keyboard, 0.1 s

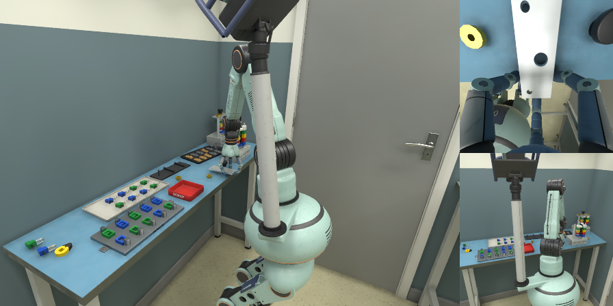R 19 573 1226, 1 100 -1, 86 -1 52, 51, tips 0 -36 146, 31 18 146, -25 15 145. Base. Camera 597, 1 36 93, 100 -3 0

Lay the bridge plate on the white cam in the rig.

> x15
